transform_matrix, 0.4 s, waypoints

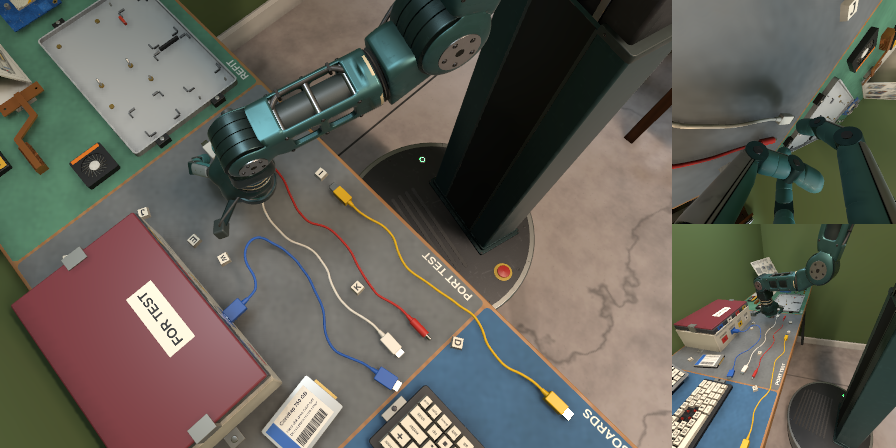R 428 -145 842, 15 -72 -68, 15 -67 73, 38, tips 0 30 106, 22 13 152, -23 13 152. Base. Camera 444 300 1594, -15 -31 -94, -87 50 -3
matrix: 0.978 0.146 0.151 0.428 0.210 -0.666 -0.716 -0.145 -0.004 0.732 -0.681 0.842; gripper: 0.038; thumb: 0.000 0.030 0.106; index: 0.022 0.013 0.152; middle: -0.023 0.013 0.152
base: 0.000 0.000 0.000

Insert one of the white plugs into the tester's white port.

matrix: 0.977 0.150 0.154 0.431 0.215 -0.665 -0.715 -0.157 -0.005 0.731 -0.682 0.812
base: 0.000 0.000 0.001
